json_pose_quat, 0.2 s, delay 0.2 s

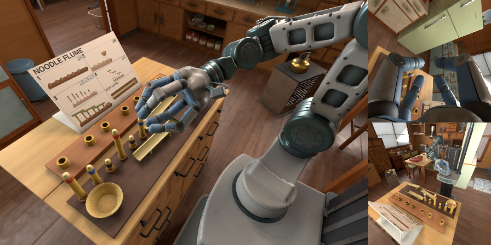R 361 94 374, 41 84 -35, 90 -33 28, 36, tips 0 -28 157, 28 0 157, 0 28 157, -28 0 157. Base. Camera 153 318 694, 31 -59 -74, -85 -53 6
{"arm": {"position": [0.361, 0.094, 0.374], "rotation": [0.226, -0.625, -0.533, -0.524], "gripper": 0.036, "thumb": [0.000, -0.028, 0.157], "index": [0.028, 0.000, 0.157], "middle": [0.000, 0.028, 0.157], "ring": [-0.028, 0.000, 0.157]}, "base": [0.000, 0.000, 0.000]}

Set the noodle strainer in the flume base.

{"arm": {"position": [0.374, 0.110, 0.317], "rotation": [0.237, -0.725, -0.454, -0.461], "thumb": [0.000, -0.027, 0.157], "index": [0.028, 0.000, 0.158], "middle": [0.000, 0.028, 0.158], "ring": [-0.028, 0.000, 0.158]}}
